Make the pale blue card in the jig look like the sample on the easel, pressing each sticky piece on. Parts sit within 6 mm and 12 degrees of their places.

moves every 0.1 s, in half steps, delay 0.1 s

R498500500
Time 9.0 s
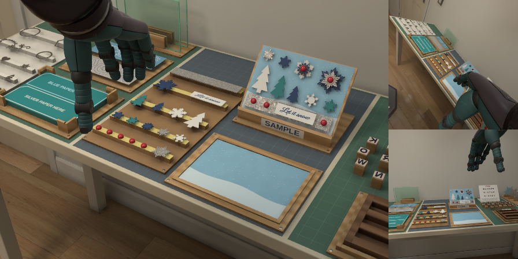C536 R472583376500600500521500598096t515488623i521606624m504606625r487607622l472604602e410494400

B505498500
B516493500
B529488500
B534486500
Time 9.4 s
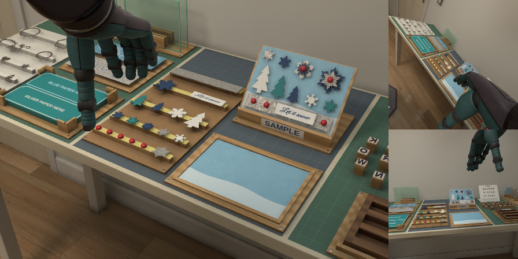C536 R475583380500600500521499598096t515488623i521606624m504606625r487607622l472604602e413494405

B527489500
hold
hold
hold
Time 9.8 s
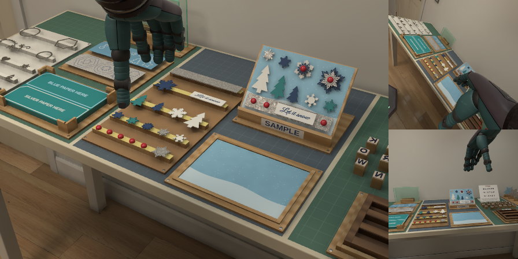C536 R480583388500600500521500598096t515488623i521606624m504606625r487607622l472604602e418494412

hold
hold
hold
hold
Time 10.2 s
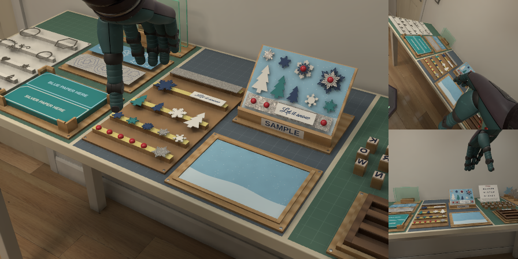C536 R479583387500600500521500598096t515488623i521606624m504606625r487607622l472604602e417494411

R498498500
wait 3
R498500500i499500500m500490500r500497501
Ri497500500m500466493r500476499l501488505
Ri495500500m501446471r501442481l504457504
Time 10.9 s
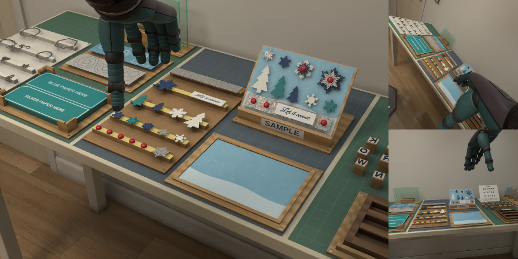C536 R479583387500600500521500598096t515488623i520606624m504599625r487604622l472604603e418494411

Ri495500500m502453457r502442455l507438480
Rm501476463r502465452l505453456
Rm501493482r501491470l502481458
Rm501498493l501499480
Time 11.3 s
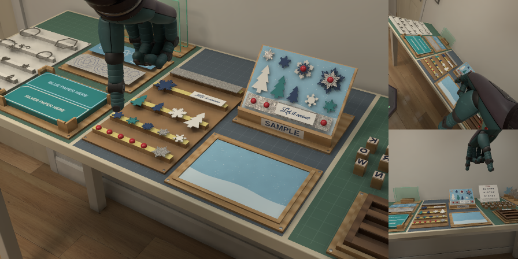C536 R479583387500600500521500598072t515488623i515605624m505545584r489540580l478540583e418494411

Rm500500495l500501493
Rm500500496r501500498l500501497
R499510508500504500500t500510501i500484501r500501496l500500497
R500532522500510500500t500512501i500483498r500501496
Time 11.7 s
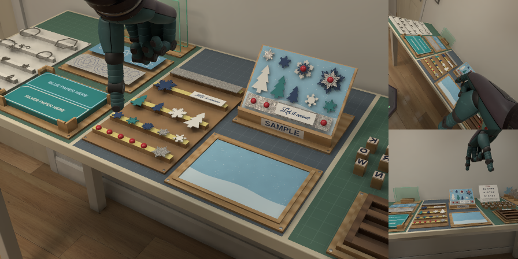C536 R479583387500600500521500598070t515488623i515604624m506544575r490539569l478539560e418494411

R500560542500518500500t500513500i500486494
R499586564502526498500t500510496i501487483
R501600583502532498500t500511490i501489486
R500606595502534498500t500512484i501490491e506514543
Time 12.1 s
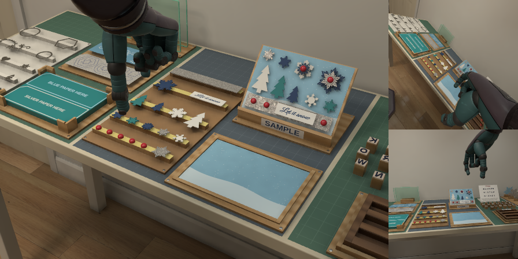C536 R480590392500600500528500596044t515504623i515582616m506544574r490540566l478539559e418494413

R501608603500536498500t501510487i501497498
R499608604500536498500t500509494i500498500
R501606607500538498500t500502501i501495499m500500499r500500499
R499604606502538498500t500501500i500497500m501500500r501500500
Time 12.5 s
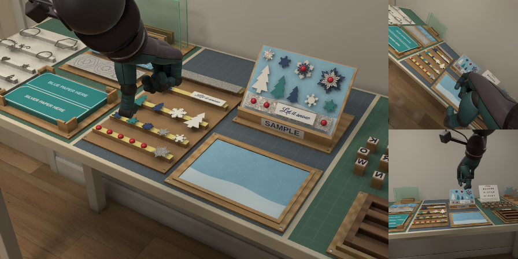C536 R481606407501600501545498589026t516518608i517574608m506544574r490540566l478539559e419497420

R501602609502538498500t500500499i500497499m500500499r500500499
R500600611502538498500t500509496i501492497m500500497r500500498l501501498e519540566
R500600613500538498500t501502498i500501500m500500501r500500501l501500500
R500598613500536498500t501501499m500500502r500500501
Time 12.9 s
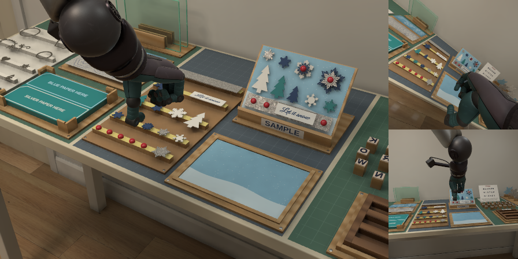C536 R481622423502600502562497579019t516521607i517568606m506544573r490540565l479539559e422501427

R500598613500536498500i499505502m500500502
R500596613502536496500
R502594615502538496500
R502592617502538496500
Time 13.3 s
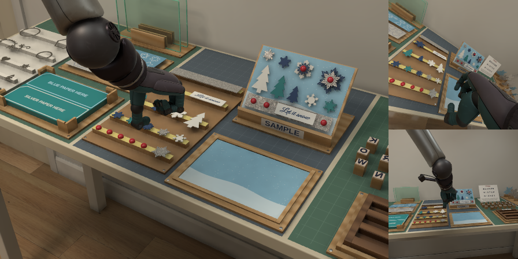C536 R482639443503600502577497564020t517522606i517571608m506544574r490540566l479539559e424513445

R502586613502536496500
R499576600502532498500
R500558578502524498500
R499536550e464550558
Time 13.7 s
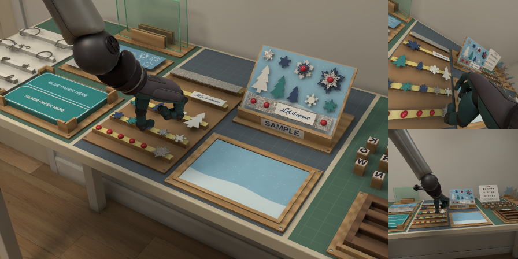C536 R482652459504600502587496549020t517522606i517572608m506544574r490540566l479539559e419525460

R499518526500508498500e472534539
Re479520524
hold
hold
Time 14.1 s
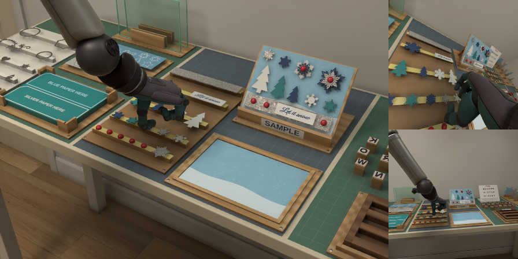C536 R482655464505600502589495544020t517522606i517572608m506544574r490540566l479539559e415529465

Rt500501500i500498500
Rt500504499i501496498m500500498r500500499l500501499
Rt500502500i500498500m500500499r499500500l500501500
Rt500504499i500496499m500500498r500500499l500500499
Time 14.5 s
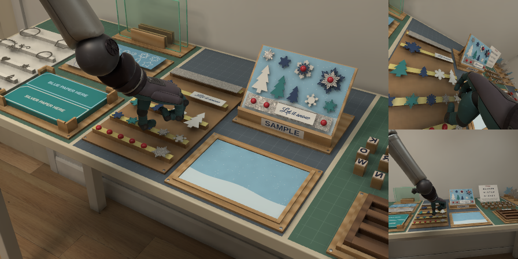C536 R482655464505600502589495544016t517524606i517569607m506544573r490540565l479539559e415530465

Rt500499500i500500501m500500501r500500501l500500501
Rt500499501i500501501
hold
hold
Ri500501500
hold
R498498498
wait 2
R496520500
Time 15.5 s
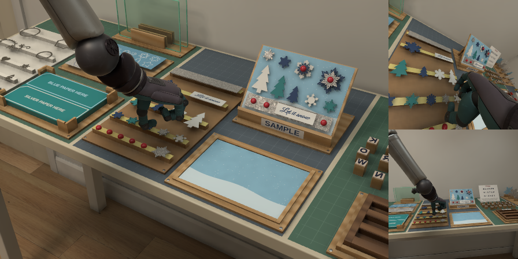C536 R482655464505600502589495544017t517524607i517570608m506544574r490540566l479539560e415530465

R496540502e499548526
R496550502500498500500e496562534
R498544502e492558533
R498528500e491540523
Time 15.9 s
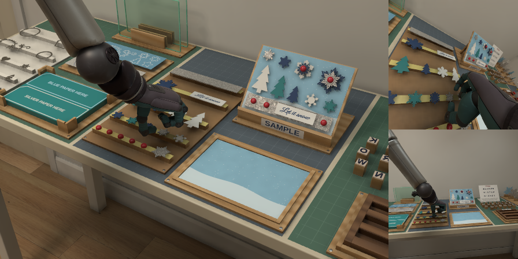C536 R482661465505600502589495545017t517524607i517570608m506544574r490540566l479539560e415536469

hold
hold
Rt501505500i501495500
hold
